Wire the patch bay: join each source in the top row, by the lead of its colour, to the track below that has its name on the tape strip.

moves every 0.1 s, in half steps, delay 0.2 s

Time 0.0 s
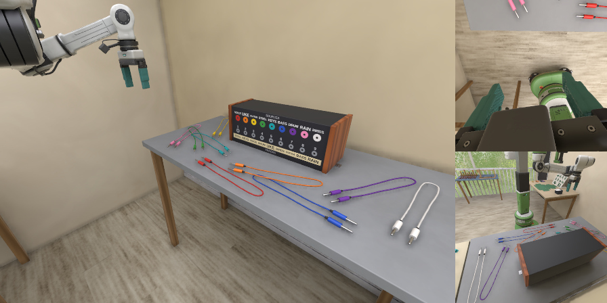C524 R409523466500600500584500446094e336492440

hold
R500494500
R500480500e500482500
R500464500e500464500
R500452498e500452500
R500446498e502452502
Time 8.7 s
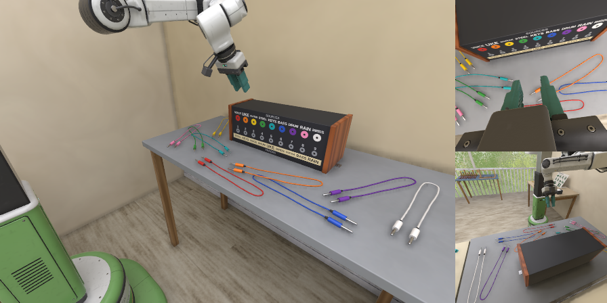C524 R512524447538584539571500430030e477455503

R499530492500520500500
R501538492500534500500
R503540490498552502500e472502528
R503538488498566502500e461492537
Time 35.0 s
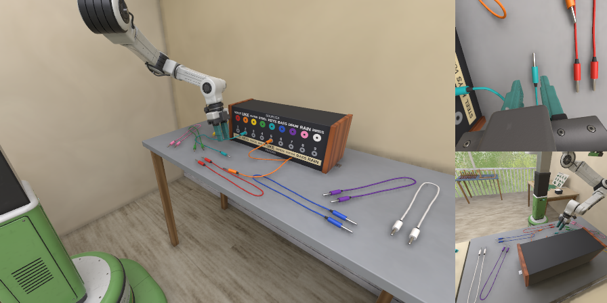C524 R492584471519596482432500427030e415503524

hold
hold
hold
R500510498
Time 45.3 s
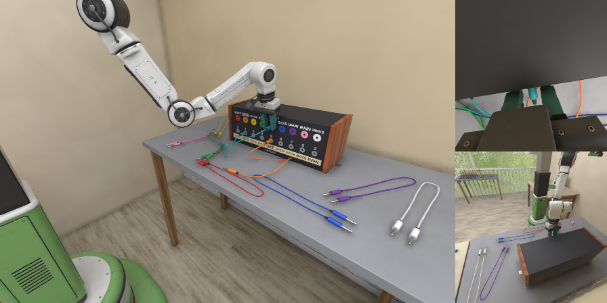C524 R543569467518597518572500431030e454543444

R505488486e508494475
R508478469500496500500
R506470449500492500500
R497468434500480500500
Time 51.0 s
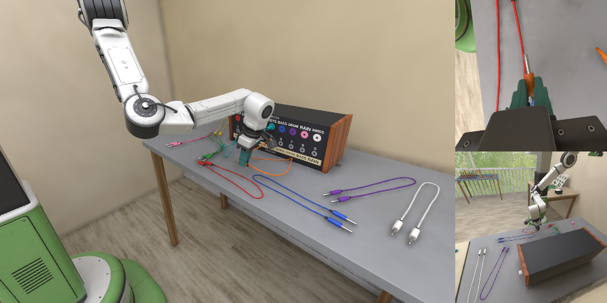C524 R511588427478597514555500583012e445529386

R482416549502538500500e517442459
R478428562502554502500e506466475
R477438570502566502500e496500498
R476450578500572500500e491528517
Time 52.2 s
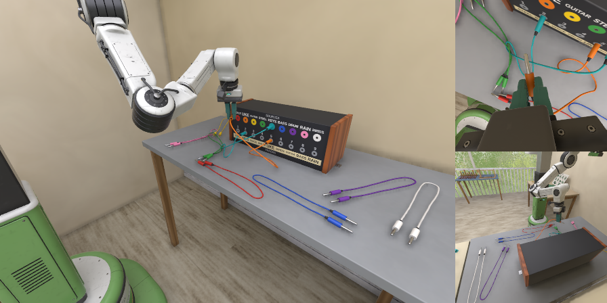C524 R502557469506597524598500478012e451526388

R524546548500552500500
R520536533500534500500
R515524519500518500500
R509512507
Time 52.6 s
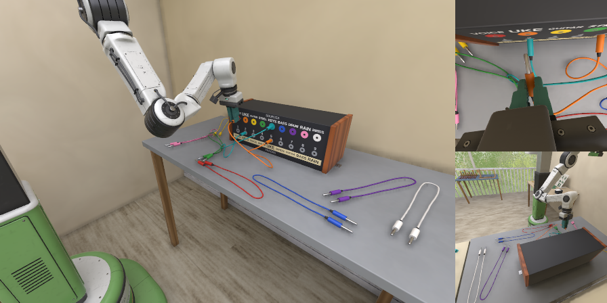C524 R505565481515597520580500440012e452536404

hold
hold
hold
R504496502
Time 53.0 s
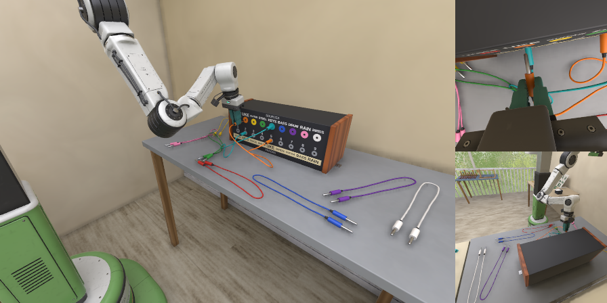C524 R508569485517597518573500431012e452538407

R508494505
R511494509
R511498511
R511500511
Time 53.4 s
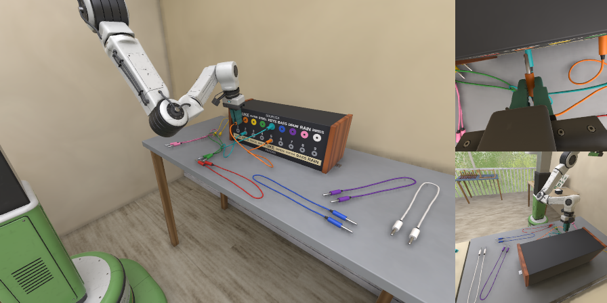C524 R509569485517597518573500431012e453537407

R511498513
R513498513500502498500
R515500517
R517500519
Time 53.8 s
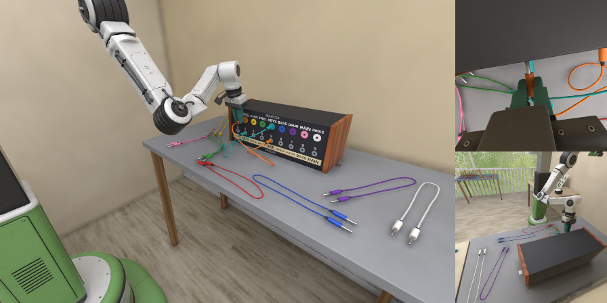C524 R512568488517597518573500431012e456536409

R522498522
R524498524
R524498524
R517496517504500498500
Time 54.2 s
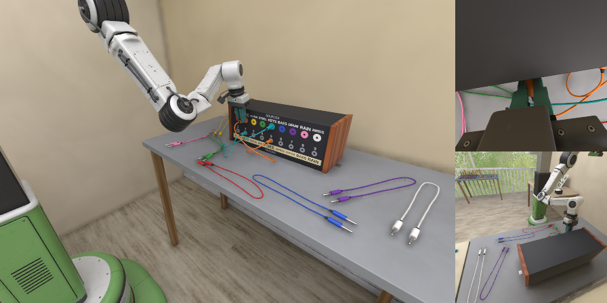C524 R515569491516597516572499431012e460535412

R515496515
R506496506e495500490
R498496498
R498496496
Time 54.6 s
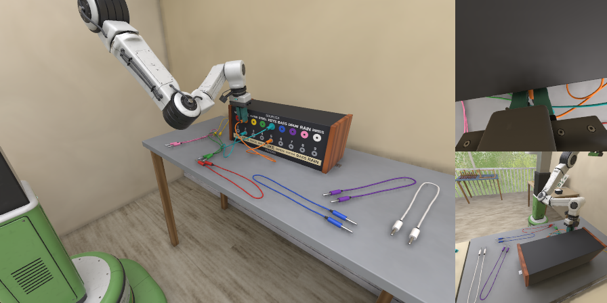C524 R516569493515598515572500431012e462534415

hold
hold
R498496498500500500518
hold
hold
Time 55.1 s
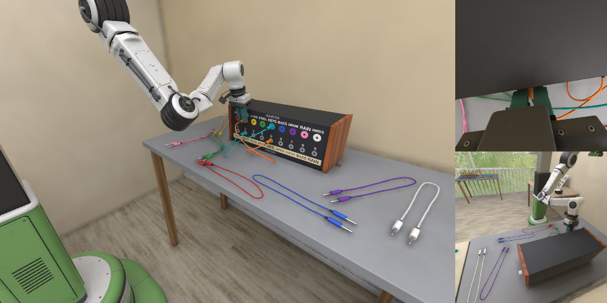C524 R516569493517597518572500431012e461534413

hold
hold
hold
R498496498500498500500
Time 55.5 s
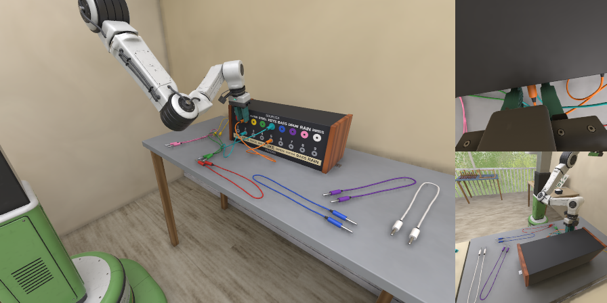C524 R516568492517597518572500431030e461534413

R494486494500496500500
R485476483500486500500
R474468472502474498500
R463470457504456498500
R452480445506440498500e464484422
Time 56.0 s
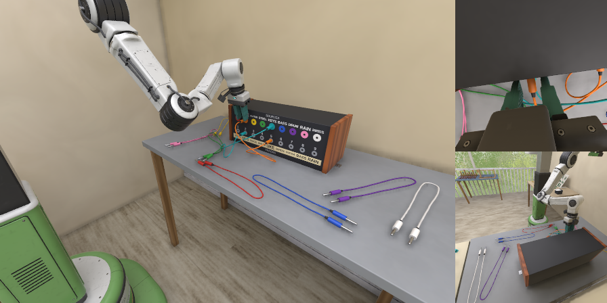C524 R514566491516597519575500434030e460534411

R443496438508430497500e455478411
R439514434508426497500
R439526434508424499500
R441534434508422501500
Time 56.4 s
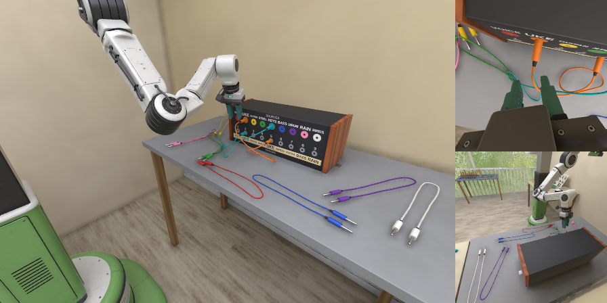C524 R505562480510596528595500468030e453531396

R441540434506422504500
R441544432506422504500
R443546434506422504500
R445548436508424505500
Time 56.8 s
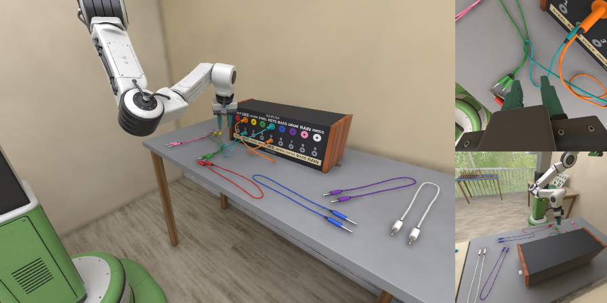C524 R494567468495594534599499516030e444524380

R450550441506430506500
R458548449504442504500
R469542462502458504500
R480532475500474502500
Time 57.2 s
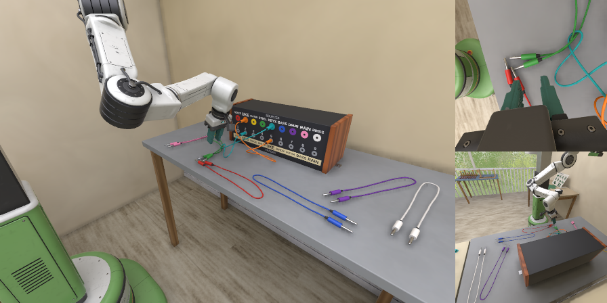C524 R480579453472592529571500570030e441516371

R491518489500486500500
R498506496
hold
R500500500
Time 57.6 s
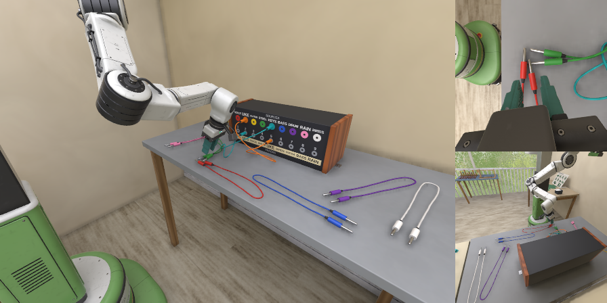C524 R476586448465591523554500584030e442514370

hold
R500502500
R502510502
R506522502500500502500e501516512
R508542503
R510554503
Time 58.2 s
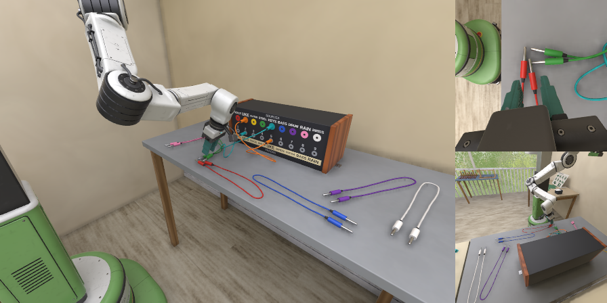C524 R476586447465591523554500584030e442514370

R506552502
R504542500
R500528500
R500516500
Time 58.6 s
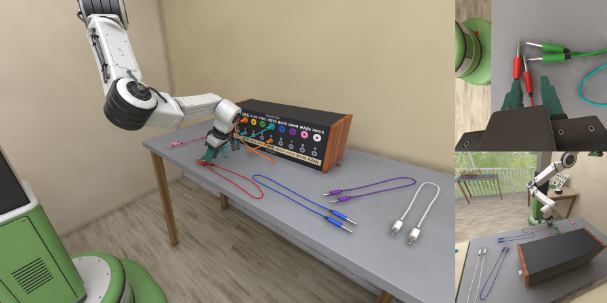C524 R478597448464590523554500584030e443519374

R500506500
hold
hold
hold
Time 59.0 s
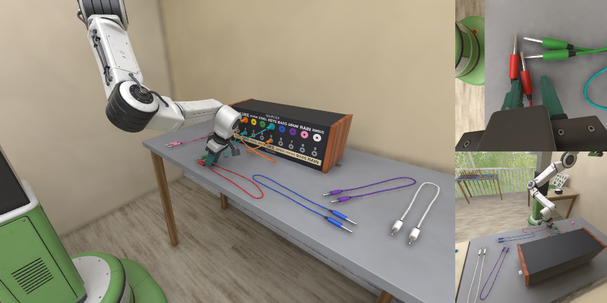C524 R478601448464590523554500584030e443520376

R500500500500500500470
hold
hold
hold
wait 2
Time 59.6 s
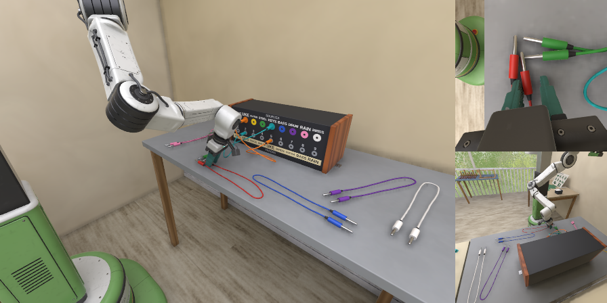C524 R478601448464590523554500584024e443520376

hold
hold
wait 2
R504498496
R510496493
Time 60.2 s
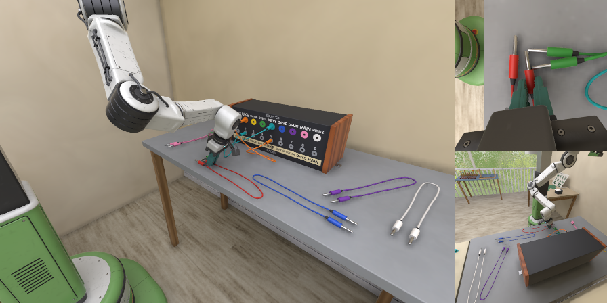C524 R478601448464590523554500584013e443520376

R517494489
R521492486
R525478484
R525462486
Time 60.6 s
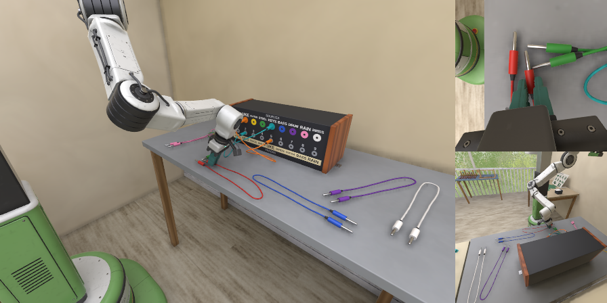C524 R480600447464590523554500584013e444519375

R521440490
R518420495500502500500
R518404501500510500500
R522400504500524500500
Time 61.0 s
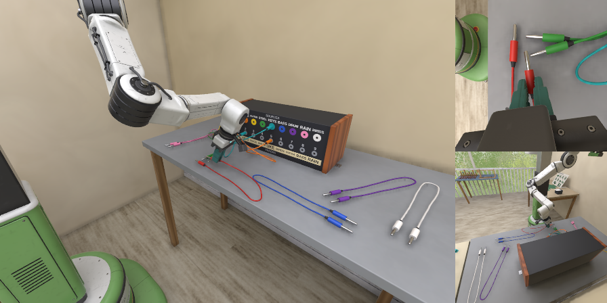C524 R485593444464590523554500584013e446515373

R533410510500542500500
R543426517500558500500
R554450528500570500500
R561472538500578500500
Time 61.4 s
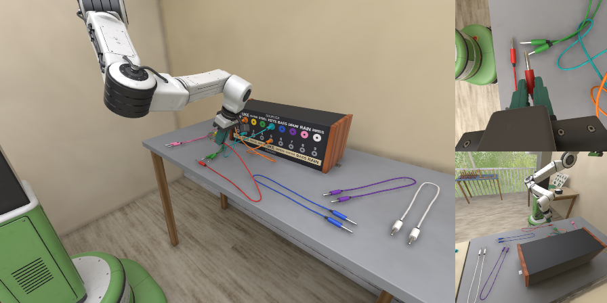C524 R490573445469591528568500574013e446509369

R560496550502582500500
R552514556500582500500
R543530561500582498500
R535542564500582498500
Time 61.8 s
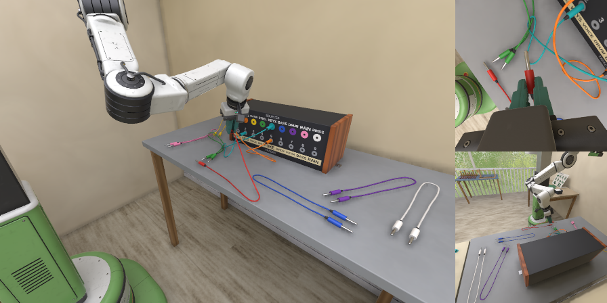C524 R502566452488591540596500528013e444514372

R531550564500580498500
R528554558498578500500
R526552550498570500500
R523550540498556498500
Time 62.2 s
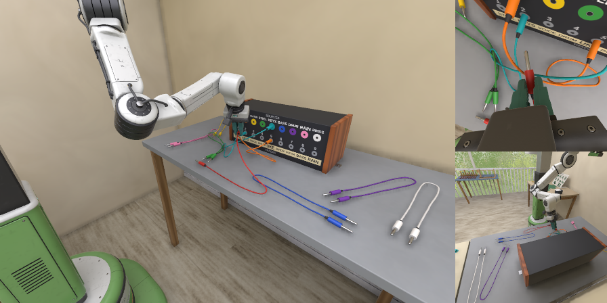C524 R510574465512591540595500470013e440530384

R518540529498538498500
R513526519500522500500
R507514510500510500500
hold
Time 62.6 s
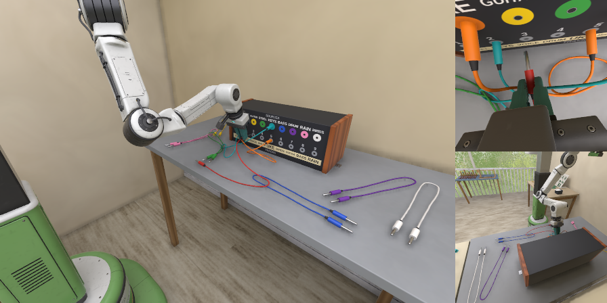C524 R515584474527591531575500434013e436542399

hold
hold
R504502504
R509502507
